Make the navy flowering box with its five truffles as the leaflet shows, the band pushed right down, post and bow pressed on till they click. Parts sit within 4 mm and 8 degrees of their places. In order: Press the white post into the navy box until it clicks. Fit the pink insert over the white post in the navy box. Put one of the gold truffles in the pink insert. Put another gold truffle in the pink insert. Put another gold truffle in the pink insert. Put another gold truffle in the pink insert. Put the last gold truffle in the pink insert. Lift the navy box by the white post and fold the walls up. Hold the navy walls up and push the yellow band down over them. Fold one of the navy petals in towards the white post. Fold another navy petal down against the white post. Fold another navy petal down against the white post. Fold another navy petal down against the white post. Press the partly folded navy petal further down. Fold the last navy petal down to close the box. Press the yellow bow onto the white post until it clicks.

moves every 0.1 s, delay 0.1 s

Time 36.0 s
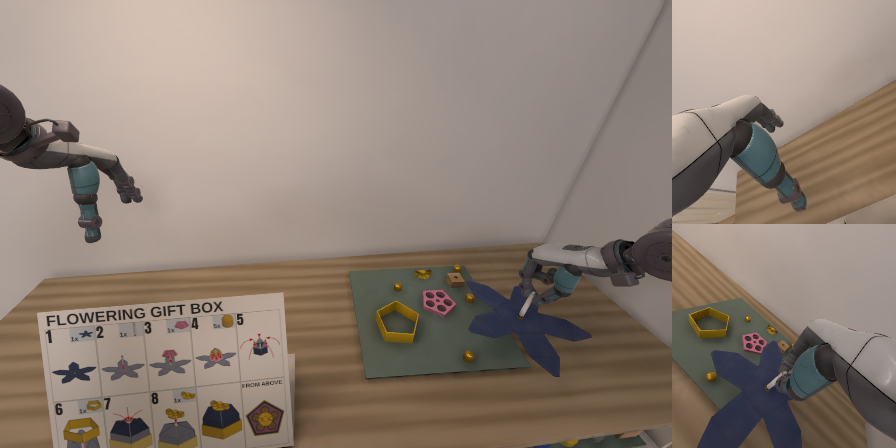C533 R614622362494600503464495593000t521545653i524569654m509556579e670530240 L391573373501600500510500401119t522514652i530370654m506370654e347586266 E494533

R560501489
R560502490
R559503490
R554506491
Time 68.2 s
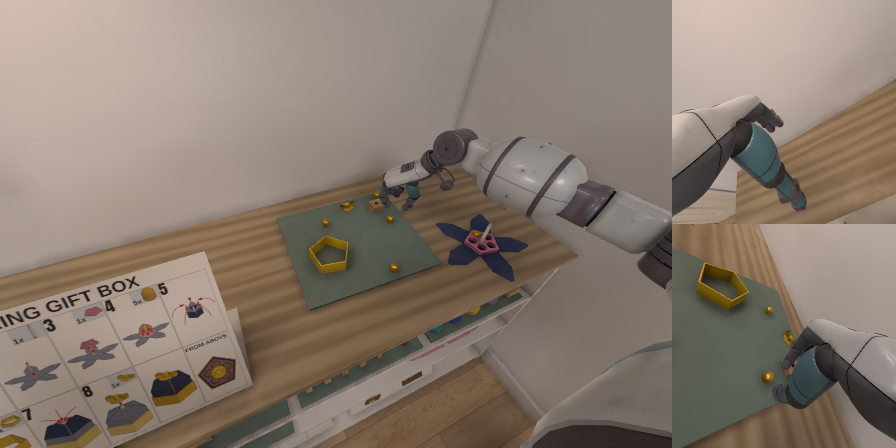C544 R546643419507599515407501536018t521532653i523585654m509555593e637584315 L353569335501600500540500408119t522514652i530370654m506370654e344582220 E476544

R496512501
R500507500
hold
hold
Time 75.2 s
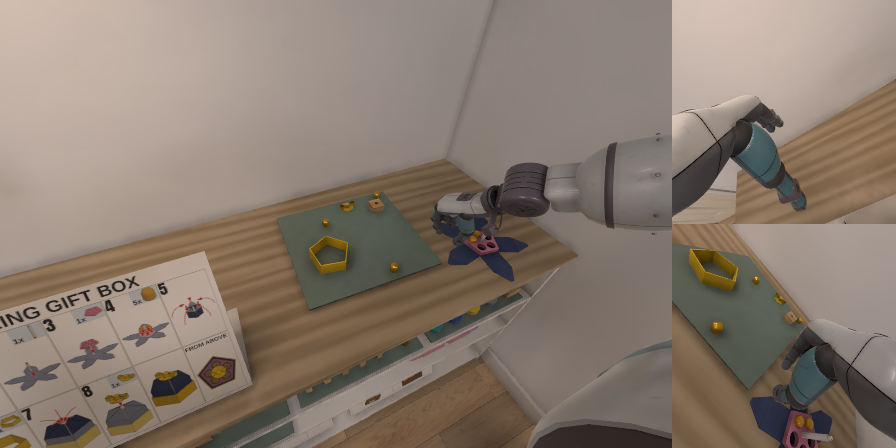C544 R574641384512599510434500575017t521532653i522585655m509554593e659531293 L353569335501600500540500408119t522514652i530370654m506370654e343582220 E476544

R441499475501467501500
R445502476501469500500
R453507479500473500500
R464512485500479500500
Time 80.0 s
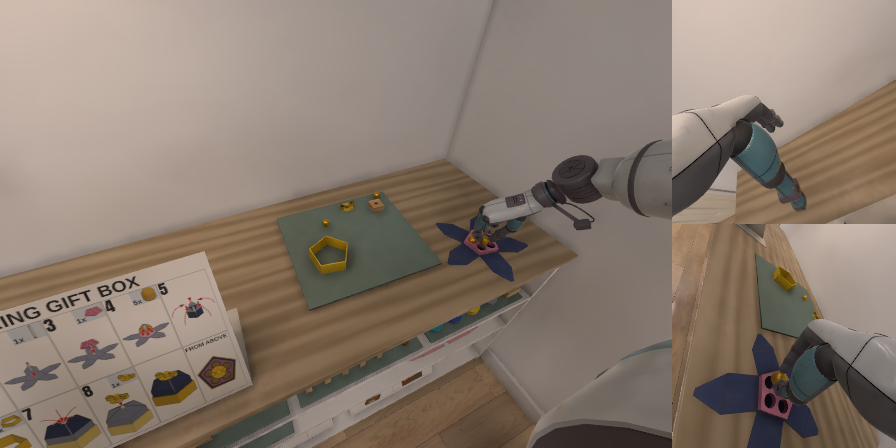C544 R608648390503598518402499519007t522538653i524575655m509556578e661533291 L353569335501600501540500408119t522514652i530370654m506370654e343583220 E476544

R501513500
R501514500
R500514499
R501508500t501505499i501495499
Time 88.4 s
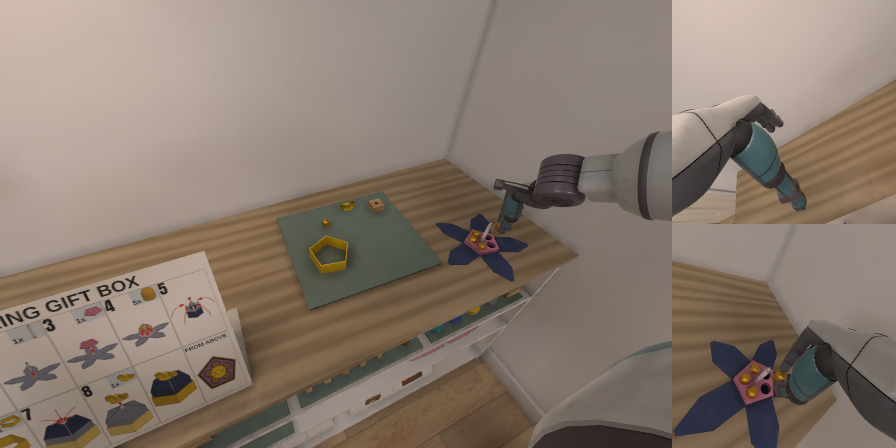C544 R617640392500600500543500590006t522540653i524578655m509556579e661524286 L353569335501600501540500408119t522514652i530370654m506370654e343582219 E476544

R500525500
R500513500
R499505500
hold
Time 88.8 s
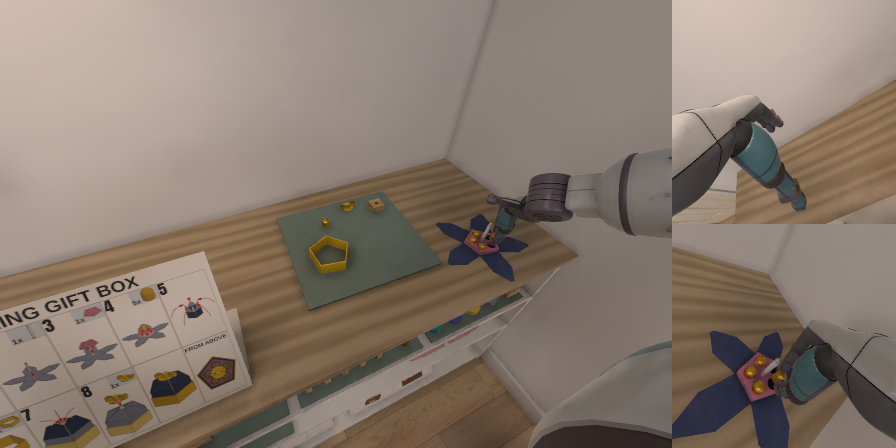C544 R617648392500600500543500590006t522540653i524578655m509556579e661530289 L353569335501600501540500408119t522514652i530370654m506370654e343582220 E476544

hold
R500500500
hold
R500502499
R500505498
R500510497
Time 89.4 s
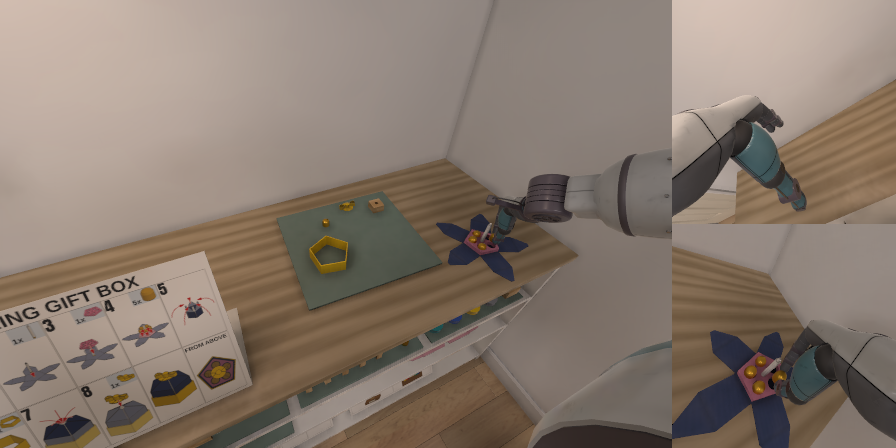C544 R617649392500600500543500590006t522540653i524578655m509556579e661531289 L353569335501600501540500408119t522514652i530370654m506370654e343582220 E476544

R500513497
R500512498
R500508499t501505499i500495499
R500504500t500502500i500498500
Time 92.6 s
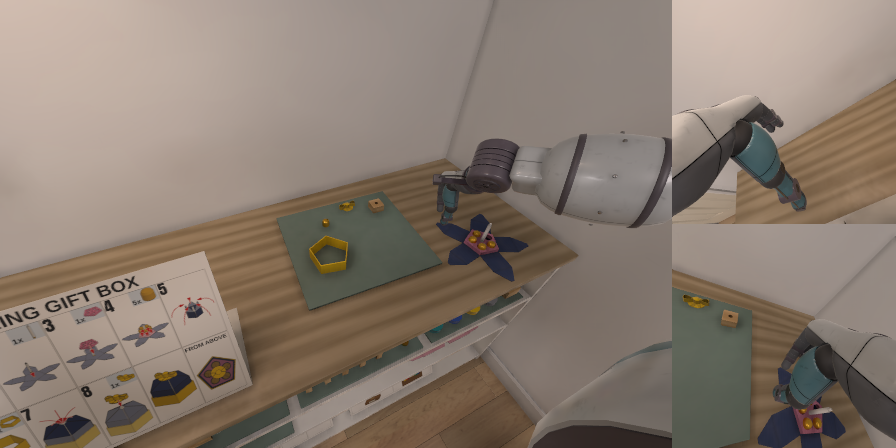C544 R572634400500600500509500600018t521531653i523585655m508554593e656556300 L353569335501600500540500408119t522514652i530370654m506370654e343582220 E476544

R432504513501484500500
R432506512500484500500
R432505513500485501500
R432505513500485501500
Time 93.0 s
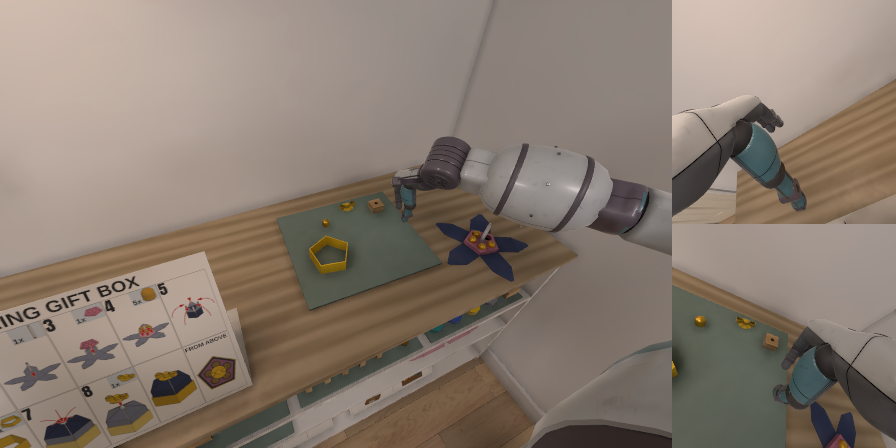C544 R548636405501600500490500599018t521531653i523585655m508554593e642577312 L353569335501600500540500408119t522514652i530370654m506370654e343583220 E476544

R432505513501484501500e454531530
R432505513501484500500e452525529
R434506512501485500500e452522527
R437508512501486501500
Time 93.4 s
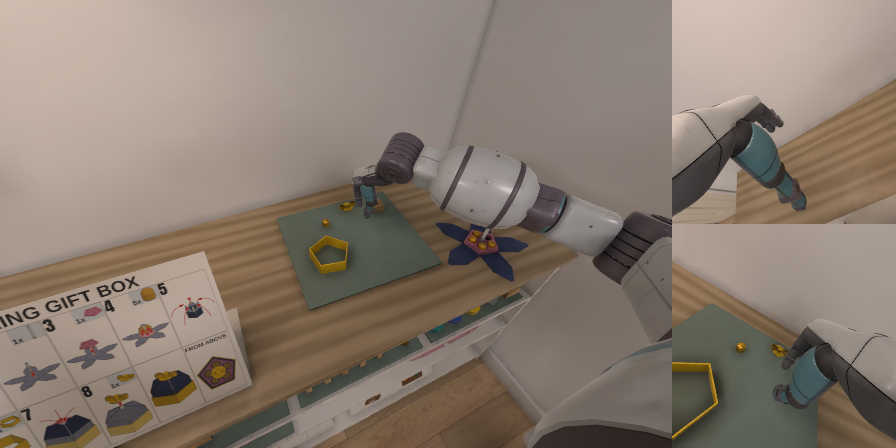C544 R517638411500600500466500594018t521531653i523585655m508554593e624591324 L353569335501600500540500408119t522514652i530370654m506370654e343582220 E476544

R447513510500488501500
R460516508500491501500
R476518504501494501500
R489516502
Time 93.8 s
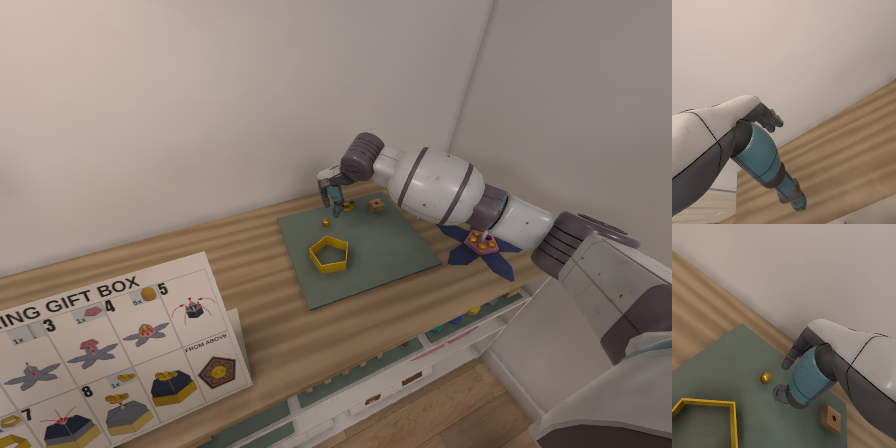C544 R495642415500600499450501587018t521531653i523585655m508554593e606598333 L353569335501600500540500408119t522514652i530370654m506370654e344582220 E476544

R497511500501499500500
R500505500
hold
hold
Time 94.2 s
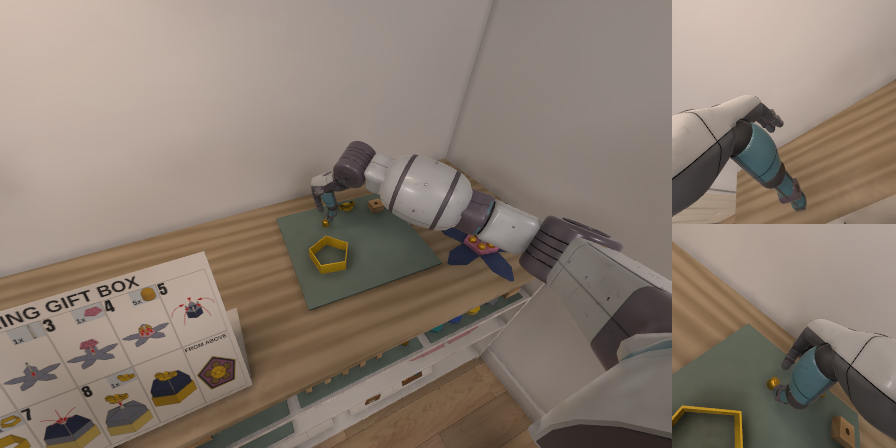C544 R492647416500600500448500585018t521531653i523585655m508554593e603601333 L353569335501600501540500408119t522514652i530370654m506370654e343583220 E476544

hold
R501503500t500502500i500498500
R501507500t500503500i500497500
R501514501t501507499i501493499m500500497
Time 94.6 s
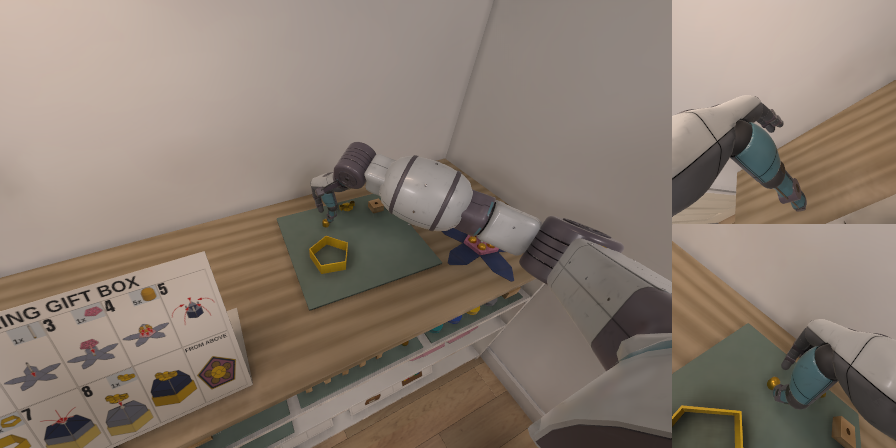C544 R492648416500600501448500585017t521532653i523584655m508554593e604601333 L353569335501600501540500408119t522514652i530370654m506370654e343583220 E476544

R500517501t500502500i500497500m500500501
R500516501t500503500i500496500m500500501
R500511501t500502501i500497501
R500505500i501495500
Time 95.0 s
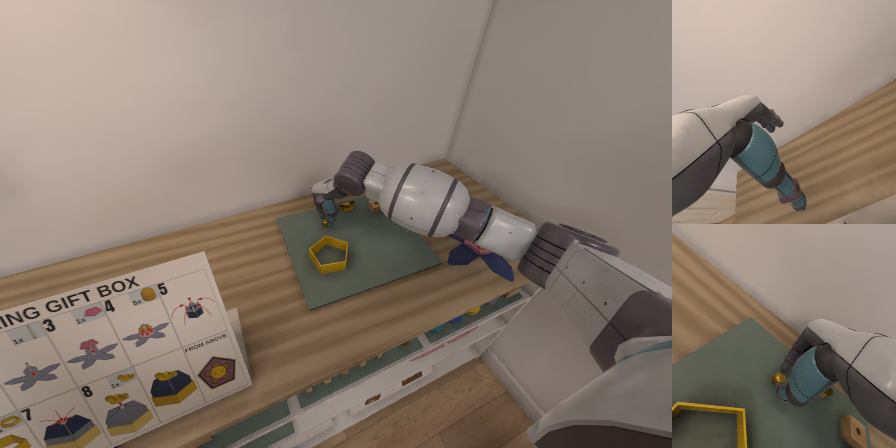C544 R492653416500600500448500585011t521536653i523580655m508554593e603603332 L353569335501600500540500408119t522514652i530370654m506370654e343583219 E476544

Rt500501500i501494500
Rt500501499i500497499
R500501500t500505498i500495498m500500498
Rt501509498i501493498m500499496
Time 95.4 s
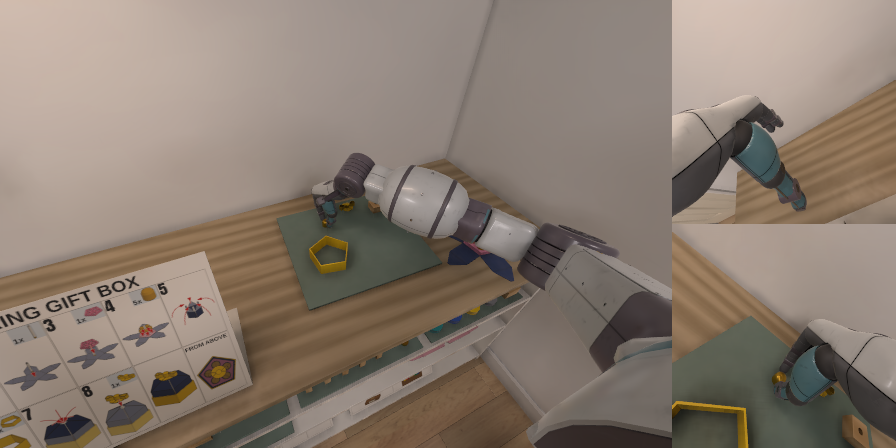C544 R492654417500600501448500585008t521536653i524576655m508554593e603604331 L353569335501600501540500408119t522514652i530370654m506370654e343583220 E476544

hold
Rm500500496
R500497500t501507499m500500496
R501492500m500500496
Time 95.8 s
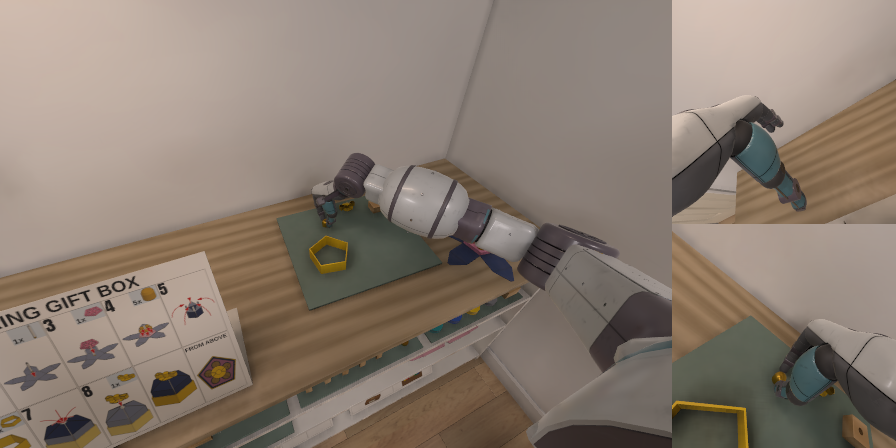C544 R492654417500600501448500585006t521538653i524576655m508554588e603604331 L353569335501600501540500408119t522514652i530370654m506370654e343583220 E476544

R504482500m500500496e507490503
R510470499e512484503
R518459499m500500496e519479501
R526452497e525476499
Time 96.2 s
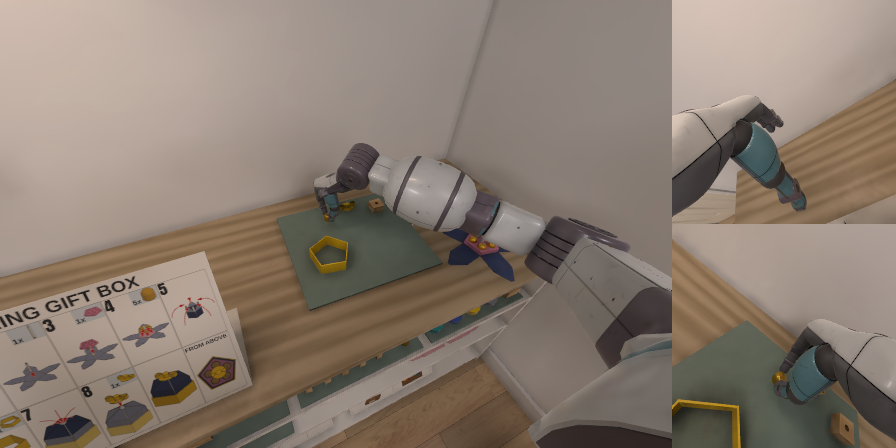C544 R494648416500600501448499585006t522538653i524576655m508554584e605600332 L353569335501600500540500408119t522514652i530370654m506370654e344582219 E476544

R536455496m500500497e531474495
R544463495m500501498e537474489
R552475495e543473482
R559488493m500502498
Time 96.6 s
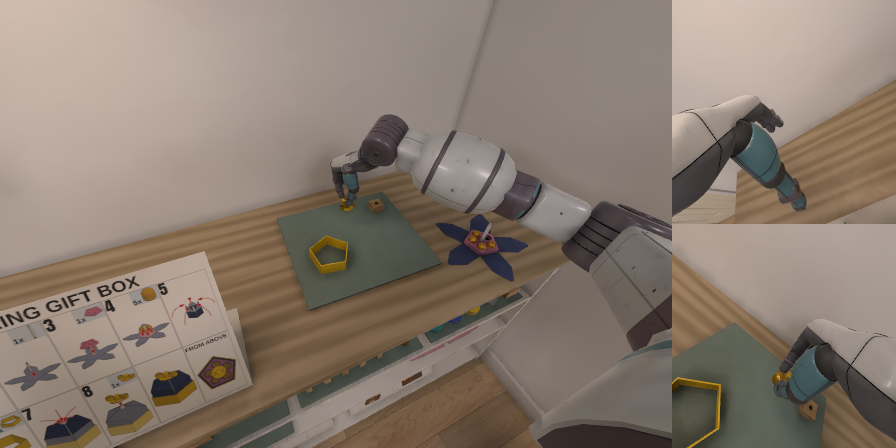C544 R509629414500600501448499585007t522538653i524576655m509554580e617590330 L353569335501600501540500408119t522514652i530370654m506370654e344583219 E476544

R564495493
R566499492
R566499492
R566500492
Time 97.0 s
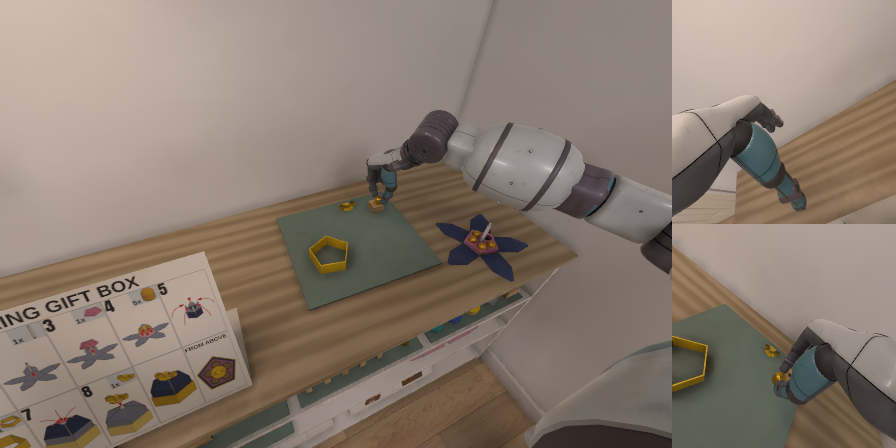C544 R535627411500600501448499585007t522538653i524576655m509556578e636579319 L353569335501600501540500408119t522514652i530370654m506370654e343583219 E476544

R566500493
R566500493
R566500493
R566500492
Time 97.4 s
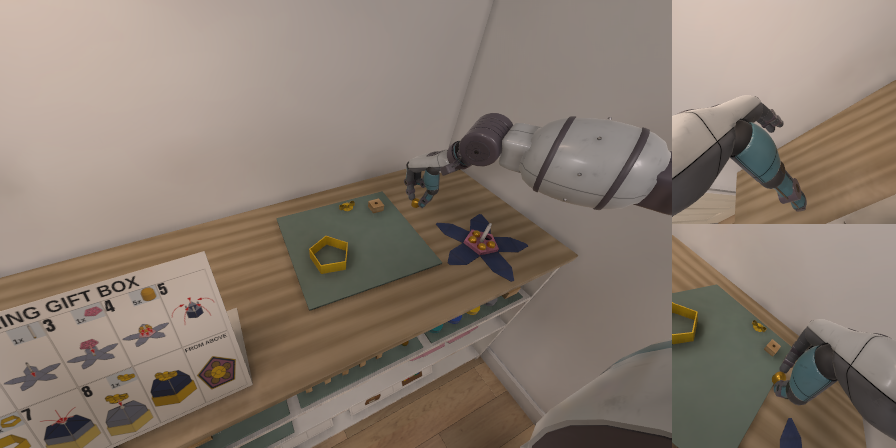C544 R561627408500600501448499585007t522538653i524576655m509556578e652561305 L353569335501600501540500408119t522514652i530370654m506370654e343583219 E476544

R566500492
R566499493
R566500493e510453475
R566501493e507462478
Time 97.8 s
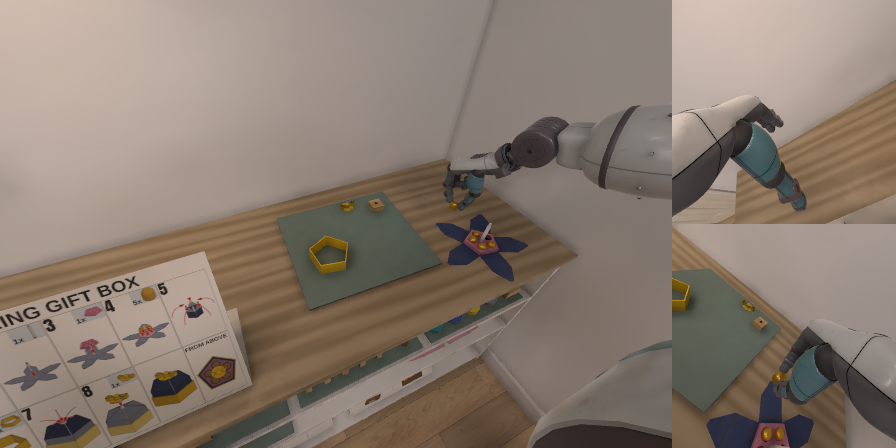C544 R587627404500600501448499585007t522538653i524576655m509556578e660539293 L353569335501600501540500408119t522514652i530370654m506370654e343583220 E476544

R562503493e505471481
R555508494e504482485
R543520494
R528530497
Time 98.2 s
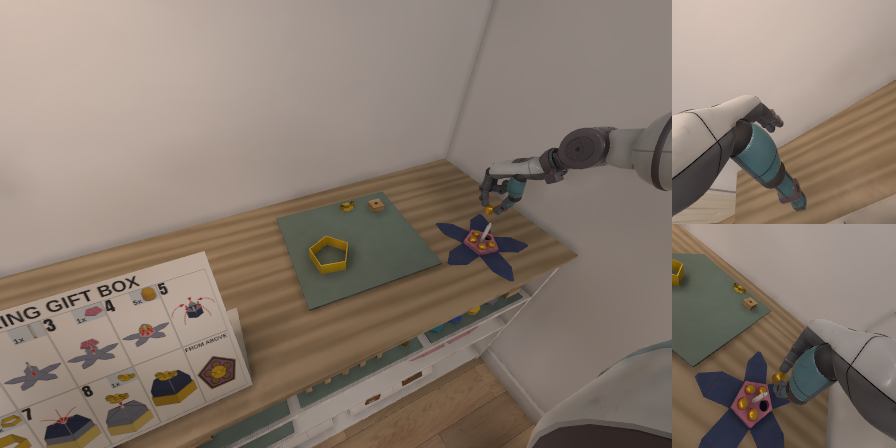C544 R611629401500600501448499585007t522538653i524576655m509556578e662527285 L353569335501600501540500408119t522514652i530370654m506370654e343583220 E476544

R515537499
R506540499
R501534499
R500524500
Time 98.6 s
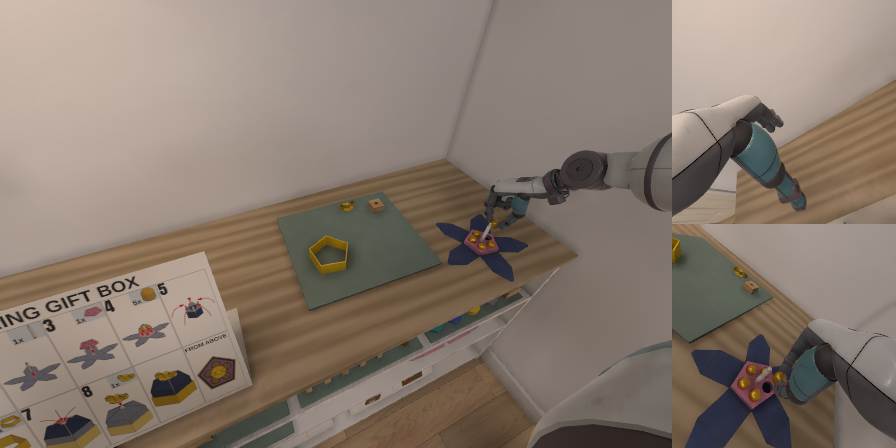C544 R617642401500600500448500585007t522538653i524576655m509556578e662531286 L353569335501600501540500408119t522514652i530370654m506370654e343583219 E476544

R500513500
hold
R500501500
hold
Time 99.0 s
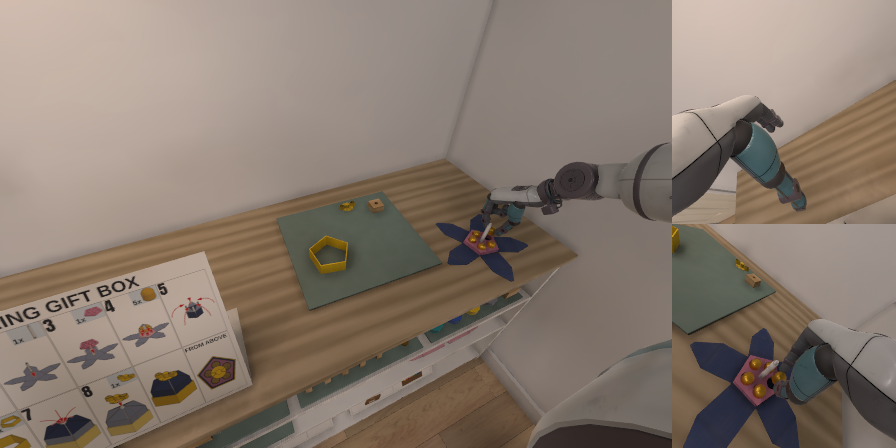C544 R617649401500600500448500585007t522538653i524576655m509556578e662535288 L353569335501600501540500408119t522514652i530370654m506370654e343583220 E476544

hold
hold
R500502499
R500506499
R500510499
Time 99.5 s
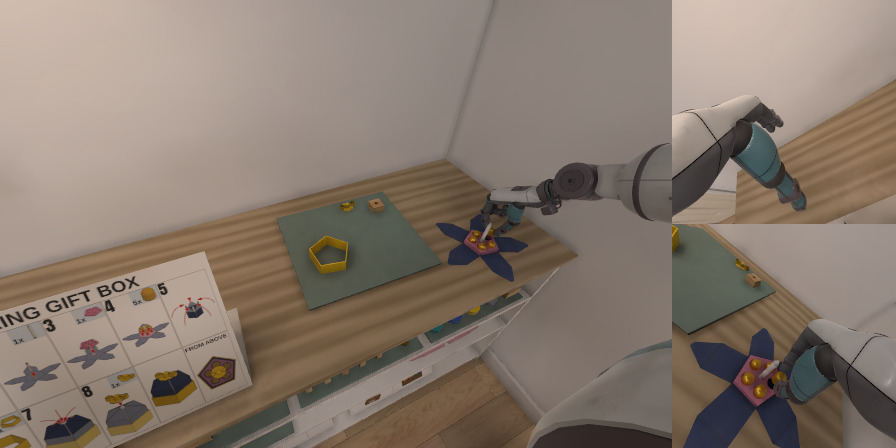C544 R617649401500600501448500585007t522538653i524576655m509556578e662535288 L353569335501600500540500408119t522514652i530370654m506370654e343583220 E476544

R501513500
R501512500
R500509500t501505499i500495499
Rt500502500i500498500
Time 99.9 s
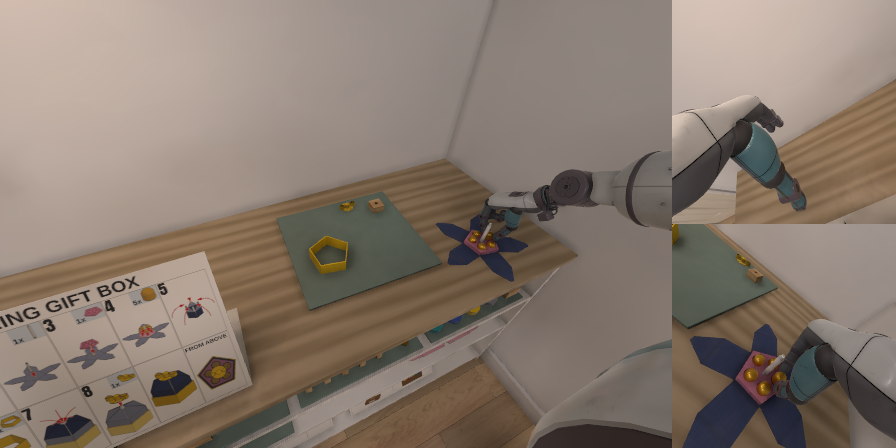C544 R617654400500600500448500585007t522538653i524576655m509556578e661537289 L353569335501600500540500408119t522514652i530370654m506370654e343583219 E476544

Rt500499500i500501500
hold
Rt500499500
Rt500499500i500501500
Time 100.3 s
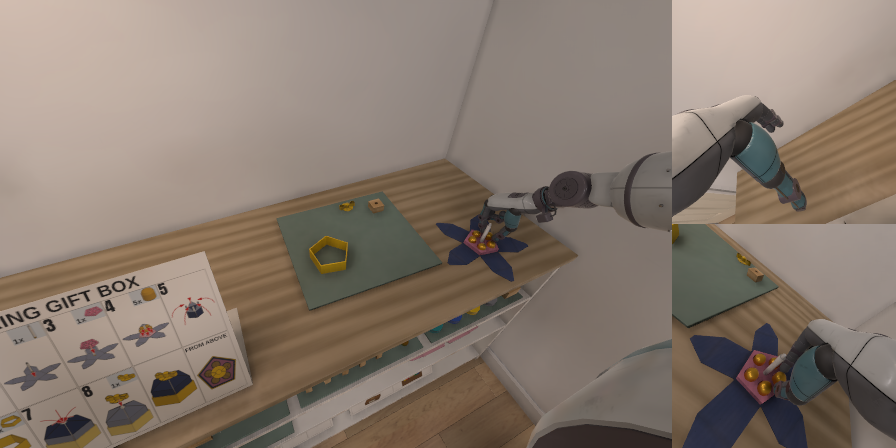C544 R617654401500600501448500585010t521536654i524577655m509556578e661538290 L353569335501600501540500408119t522514652i530370654m506370654e343583220 E476544

Rt500497500i500503500
hold
Rt500499500m500499505
Rt500501500
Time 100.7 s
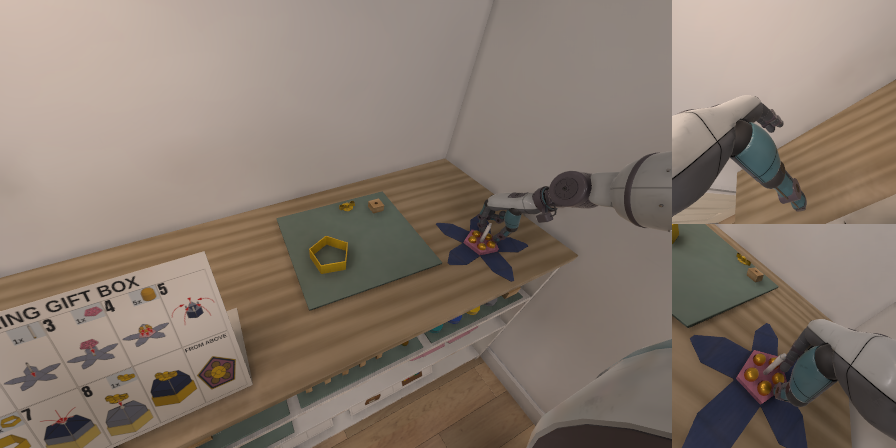C544 R617654400500600501448500585014t521534654i524580655m509556578e661537290 L353569335501600500540500408119t522514652i530370654m506370654e343583220 E476544

Rt500502500m500499510
Rm500500506
Rm500501505
Rm500500503
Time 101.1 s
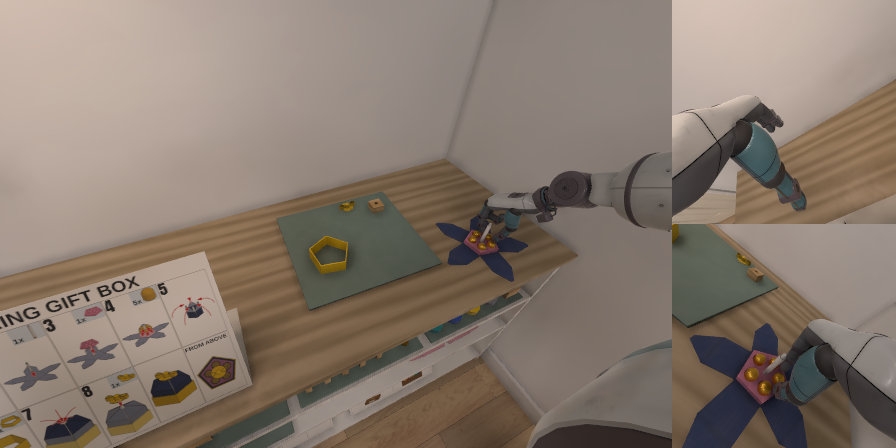C544 R617654400500600501448500585012t521535654i524580655m509555588e661537290 L353569335501600501540500408119t522514652i530370654m506370654e343583220 E476544

Rm500500503
hold
R500497500m500500502
R500491500m500500502
R500480500
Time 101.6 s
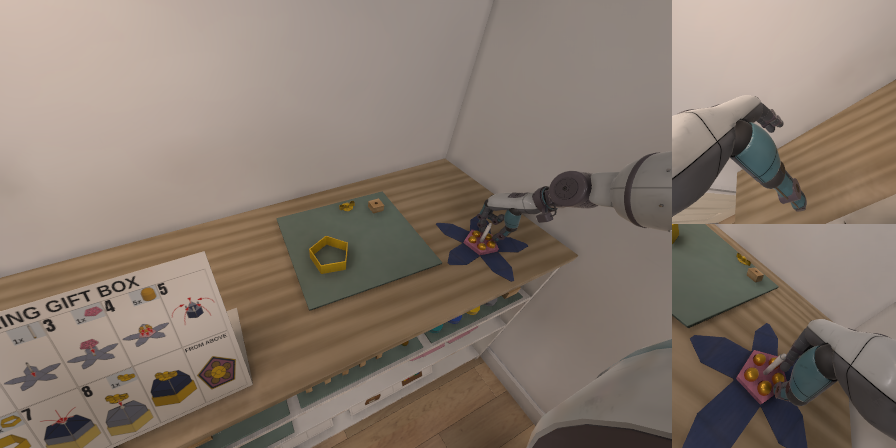C544 R617654400500600500448500585011t521536654i524580655m509555591e661537290 L353569335501600500540500408119t522514652i530370654m506370654e343583220 E476544

R500467500
R500459500
R500455500499500501500
R499462499
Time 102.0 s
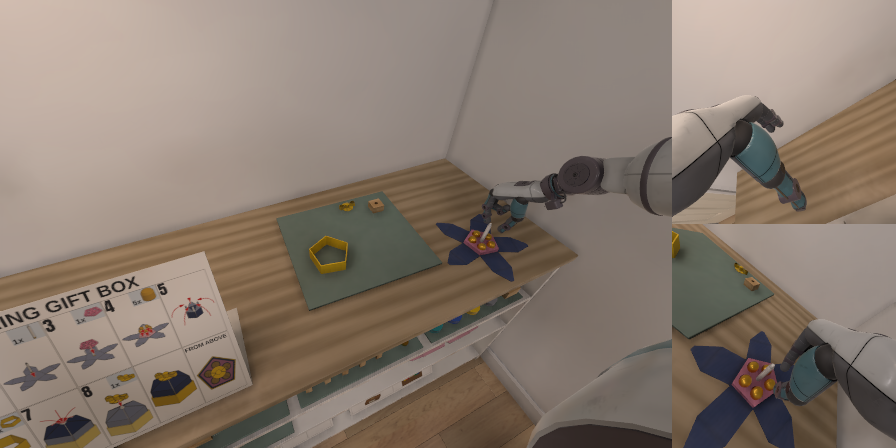C544 R617642401501600501448500585011t521536654i524580655m509555593e662531286 L353569335501600500540500408119t522514652i530370654m506370654e343582220 E476544

R500472501
R500486500
hold
hold
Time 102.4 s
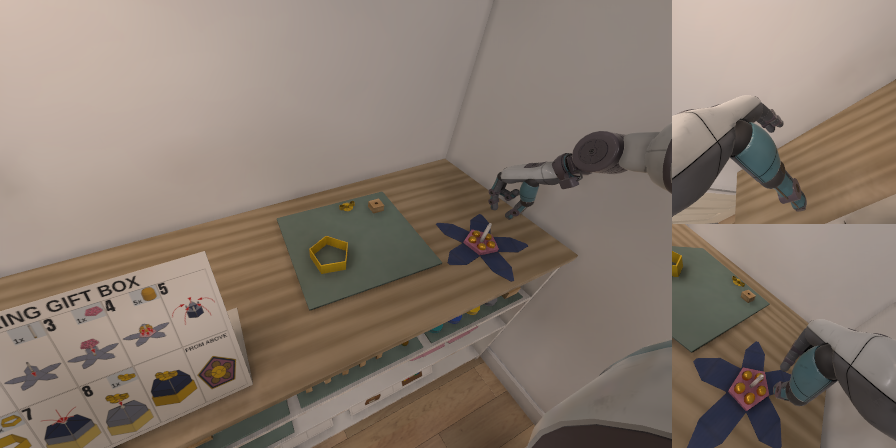C544 R617631400500600500448500585011t521536654i524580655m509555593e663525283 L353569335501600501540500408119t522514652i530370654m506370654e344583220 E476544

hold
hold
hold
Le495489492
Le491478485
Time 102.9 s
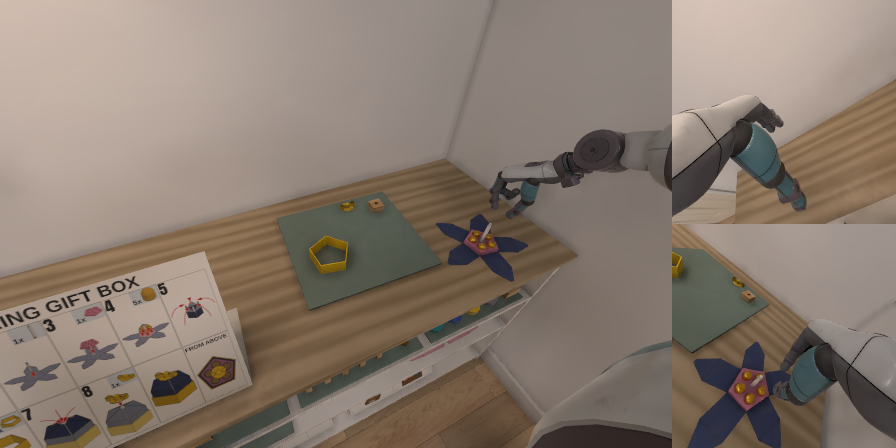C544 R617630400500600500448500585011t521536654i524580655m509555593e663525283 L353569335501600501540500408119t522514652i530370654m506370654e343583220 E476544

R500499500 Le489472482
Le490472482
Le491473483
L500500500e492473484
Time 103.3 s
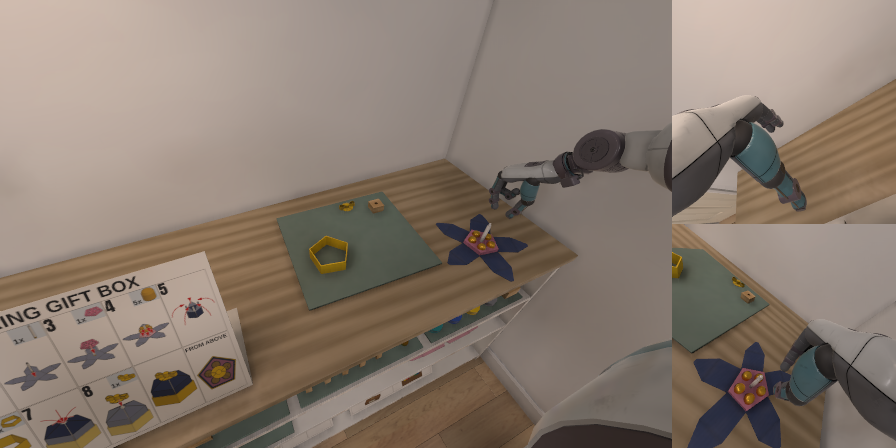C544 R617630400500600500448500585011t521536654i524580655m509555593e663525283 L353569335500600500540500408119t522514652i530370654m506370654e340573214 E476544

L500501500e494476486
Le495476487
Le495476486
Le496477488
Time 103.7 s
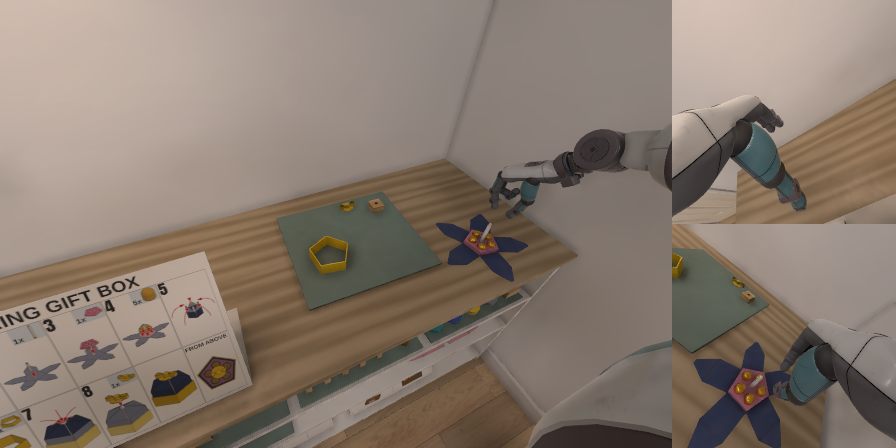C544 R617630400500600500448500585011t521536654i524580655m509555593e663525283 L353569335500600500540500408119t522514652i530370654m506370654e337563209 E476544

Le497478490
L500499500e498479492
R500501500 L499501499500500499500e498480491
Le498481491
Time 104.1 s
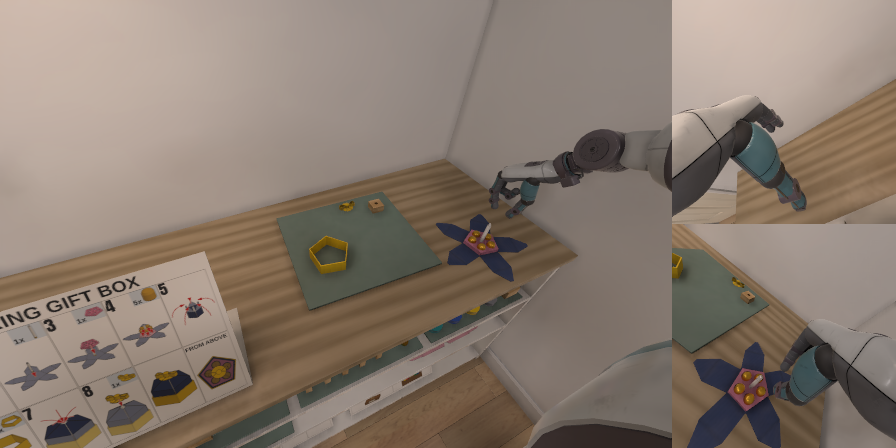C544 R617630400500600500448500585011t521536654i524580655m509555593e663526283 L353569335500600500540500408119t522514652i530370654m506370654e336554205 E476544

L500500500e499481493
Le499482493
Le500481495
Le500482495
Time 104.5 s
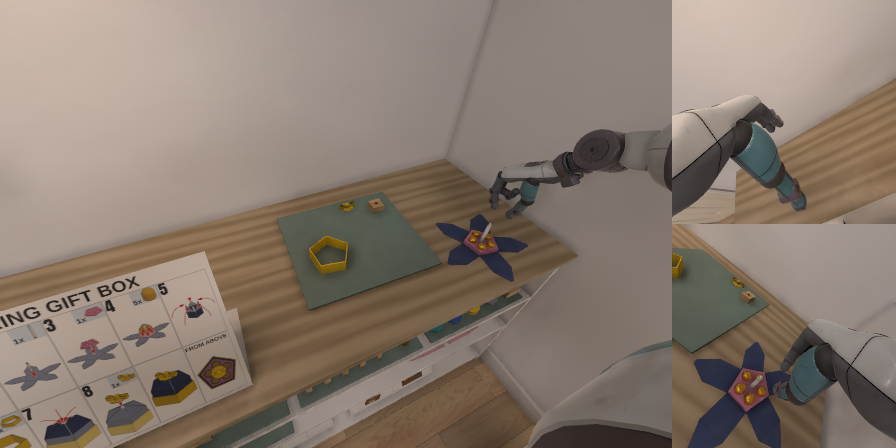C544 R617630401500600500448500585011t521536654i524580655m509555593e663525283 L353569335501600500540500408119t522514652i530370654m506370654e335546202 E476544

L500499500e500483494
Le500485494
Le501483496
Le501483495
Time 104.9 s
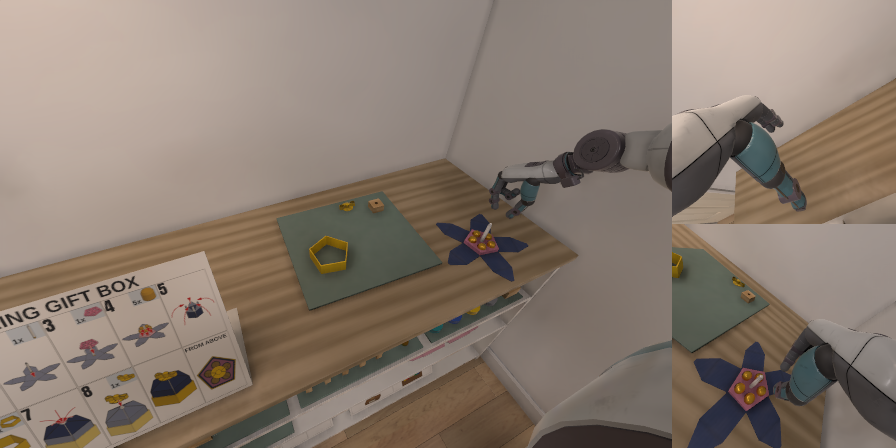C544 R617630400500600500448500585011t521536654i524580655m509555593e663525283 L353569335501600500540500408119t522514652i530370654m506370654e335539200 E476544

Le501483495
Le501485496
Le501485496
Le502482498
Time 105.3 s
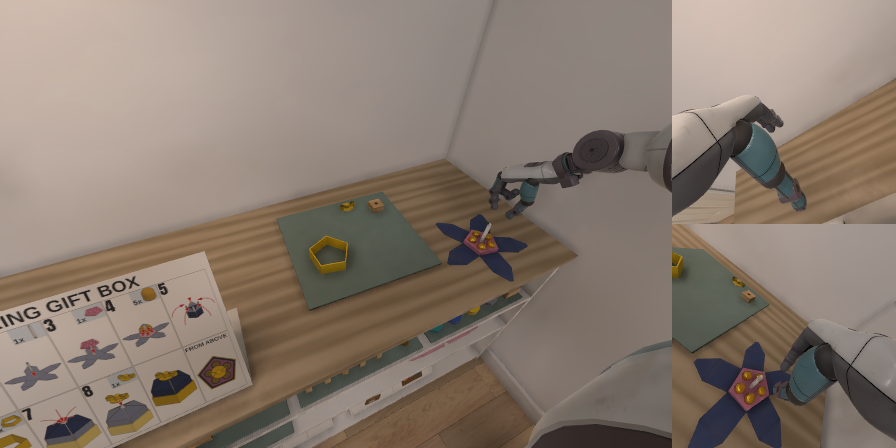C544 R617631400500600500448500585011t521536654i524580655m509555593e663526283 L353569335500600500540500408119t522514652i530370654m506370654e336533199 E476544

L500501500e502483498
Re500499500 Le503482497
L500502500500500499500e503485497
hold
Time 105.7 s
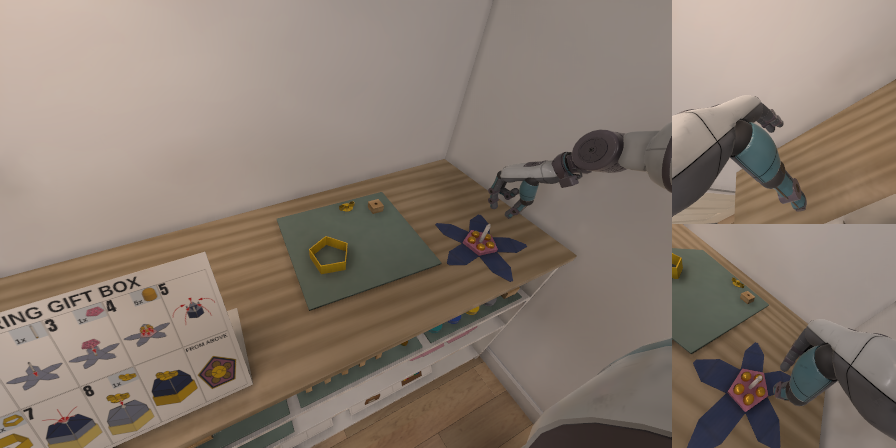C544 R617631401500600500448500585011t521536654i524580655m509555593e663526284 L353570335500600500540500408119t522514652i530370654m506370654e336526198 E476544

L500498500
hold
hold
hold
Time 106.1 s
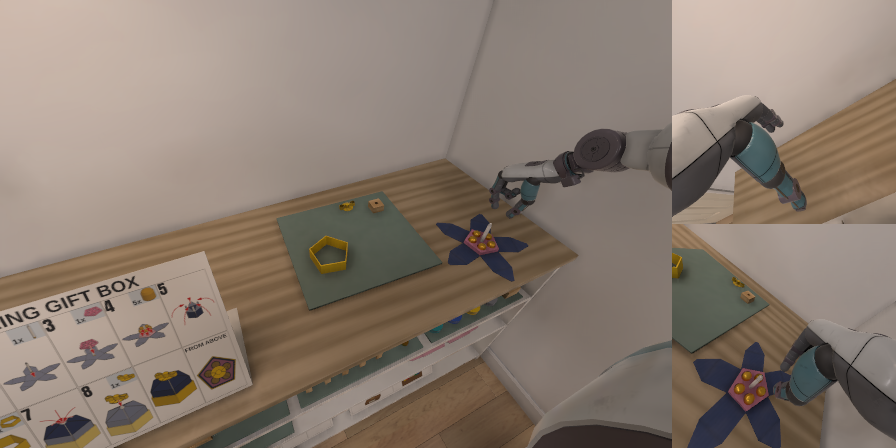C544 R617630400500600500448500585011t521536654i524580655m509555593e663525283 L353569335501600500540500408119t522514652i530370654m506370654e337523197 E476544

hold
R499500501
R496500502 B500500498
R494500503500499500500 B500499496
R492500503 L500500500 B500499494
R491501504500498500500 B500499494
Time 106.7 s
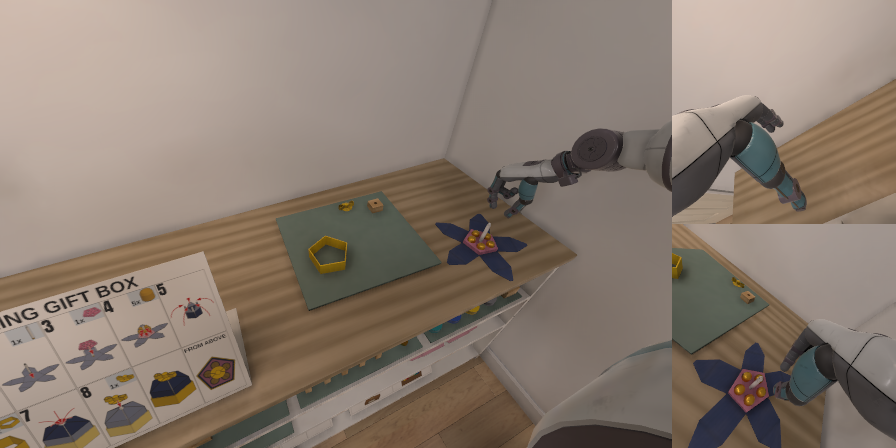C544 R616630401500600500447500585011t521536654i524580655m509555593e663526284 L353569335501600500540500408119t522514652i530370654m506370654e337523197 E476544

R489501505 B500499492
R486500506500498500500 B500499491
R483499507500498500500 B501499489
R480500507500497500500 B501498488
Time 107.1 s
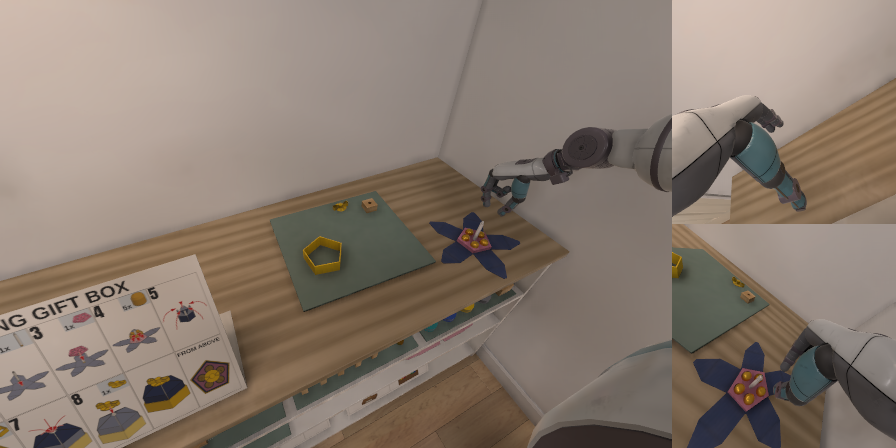C544 R611630403500600500445500584011t521536654i524580655m509555593e662529286 L353569335501600500540500408119t522514652i530370654m506370654e337523197 E476544

R479500509500497500500 B501498486
R477501509500497500500 B500498485
R476500509500497500500 B500498483
R473500509501497500500 B500497482
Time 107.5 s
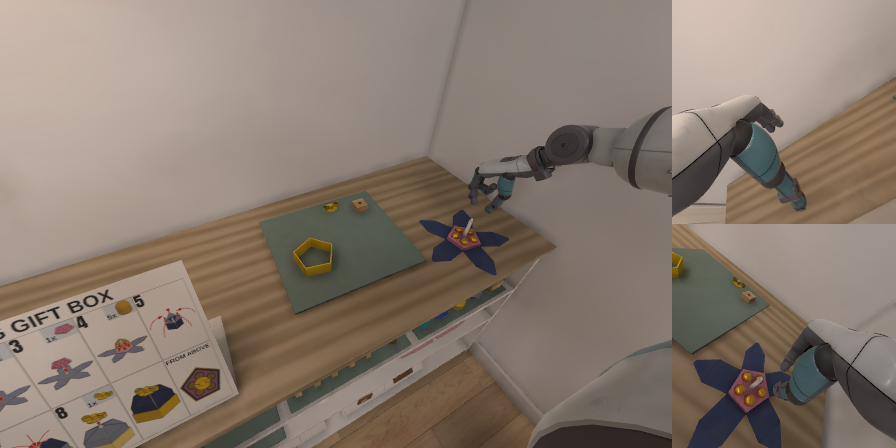C544 R603630406500600499442500582011t521536654i524580655m509555593e661535289 L353569335501600500540500408119t522514652i530370654m506370654e337523197 E476544

R472500509501496500500 B501497481
R470500510500496500500 B501497481
R468500511500496500500 B501497479
R466501511500496500500 B500497478
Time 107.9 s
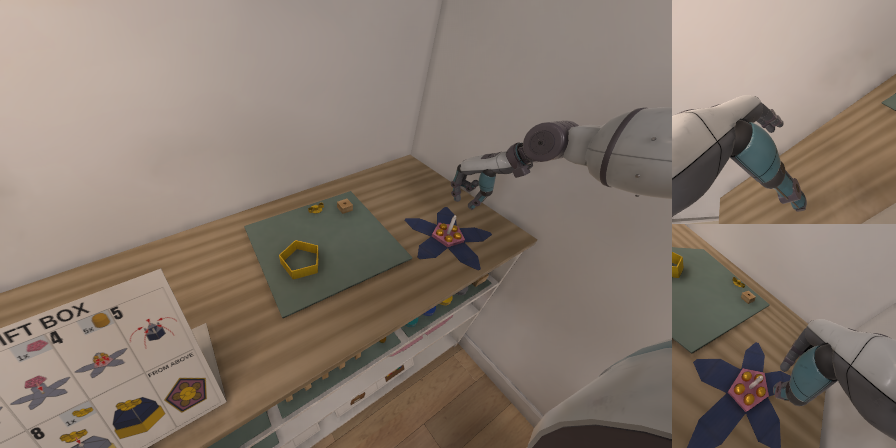C544 R592630410500600500438500578011t521536654i524580655m509555593e659543295 L353569335501600500540500408119t522514652i530370654m506370654e337523197 E476544

R465500509500495500500 B500497477
R464500509500495500500 B500497477
R462500509500495500500 B501497476
R461501509500495500500 B501497475
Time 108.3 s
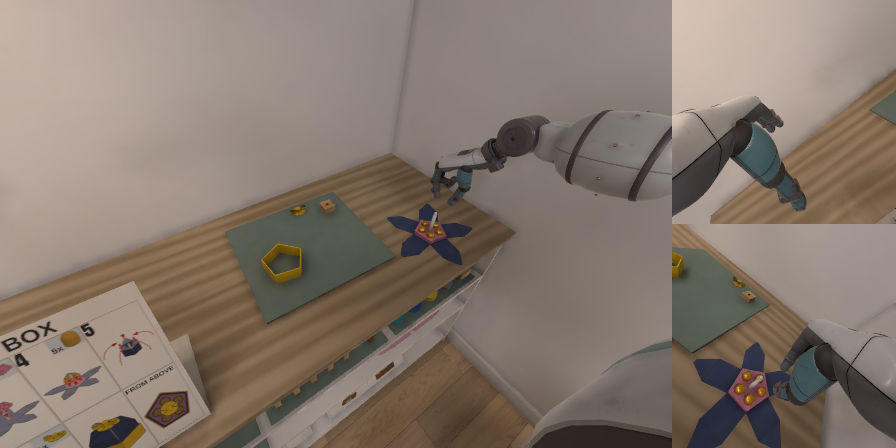C544 R578630414500600500433500574011t521536654i524580655m509555593e655555301 L353569335501600500540500408119t522514652i530370654m506370654e337523197 E476544

R460500509500495500500 B501497475
R459500508500495500500 B501496474
R458500506500495500500e479522521 B501496474
R458500506501495500500 B500496473
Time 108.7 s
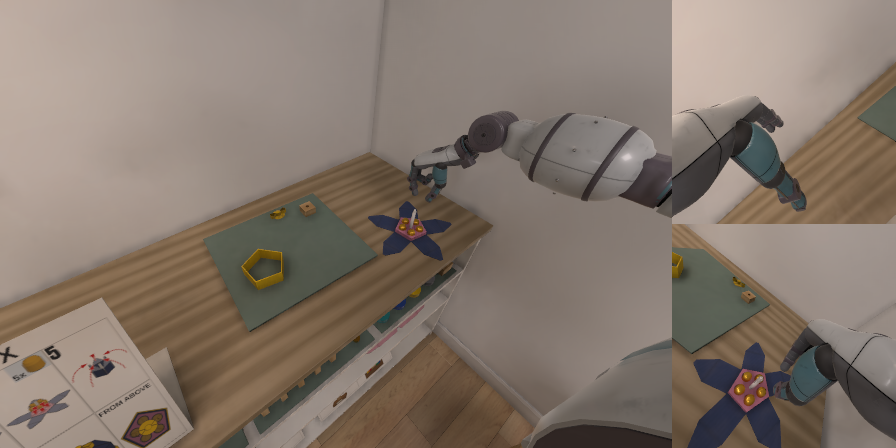C544 R562630418500600499428500570011t521536654i524580655m509555593e648567309 L353569335501600500540500408119t522514652i530370654m506370654e337523197 E476544

R457500506501495500500 B500497474
R457500504500494500500 B501496473
R456500503500494500500 B501496473
R457500504500495500500 B501496473
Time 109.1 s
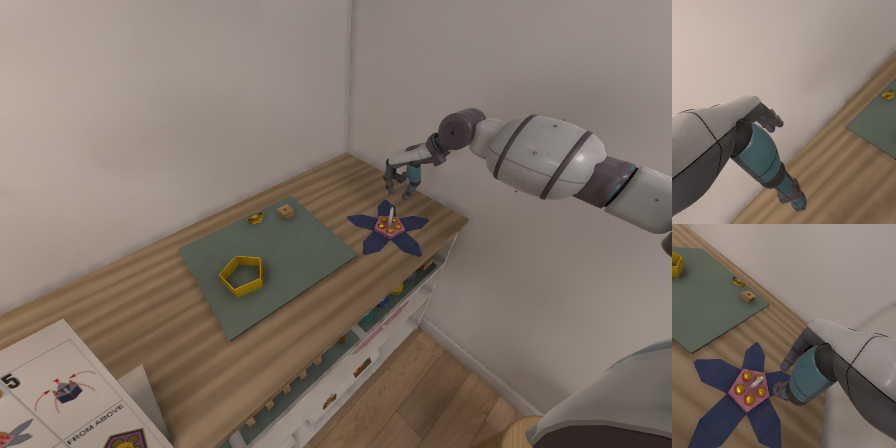C544 R545630420500600500423500564011t521536654i524580655m509555593e638575318 L353569335501600500540500408119t522514652i530370654m506370654e337523197 E476544

R457501503500495500500 B500497473
R458499501500495500500 B501497474
R457499500500494500500 B501496474
R458500499500495500500 B501496474
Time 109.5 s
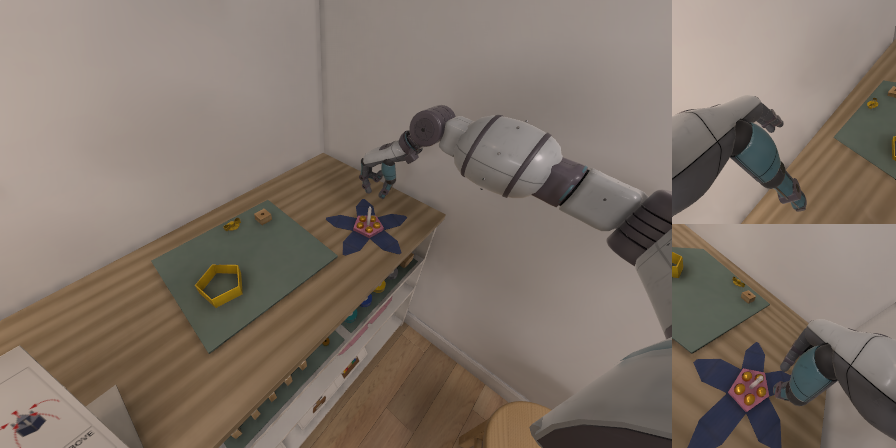C544 R528630421500600500419500558011t521536654i524580655m509555593e627582326 L353569335501600500540500408119t522514652i530370654m506370654e337523197 E476544

R459501500501495501500e474508516 B500496474
R461501499501495500500 B500497475
R462499498500495500500 B501497476
R463500496500495500500 B501497477
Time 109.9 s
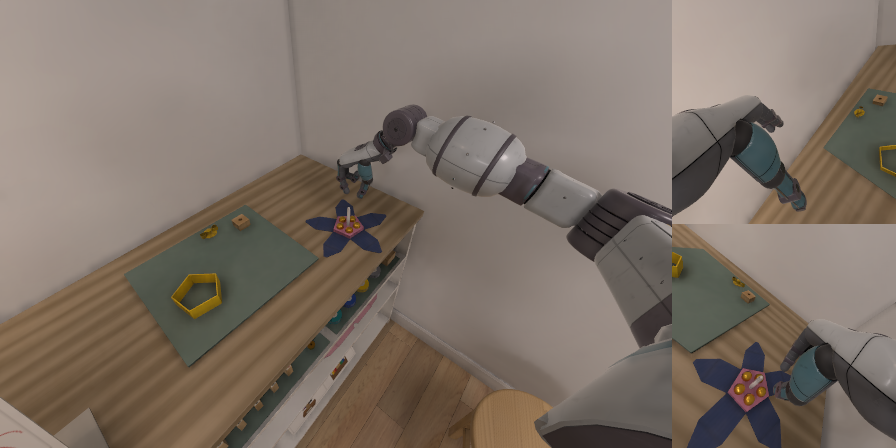C544 R511630421500600500415500552011t521536654i524580655m509555593e616586332 L353569335501600500540500408119t522514652i530370654m506370654e337523197 E476544

R464500497500496500500 B501497477
R465500497500496500500 B500497478
R467500496500496500500 B500497479
R469499495500496501500 B500497481
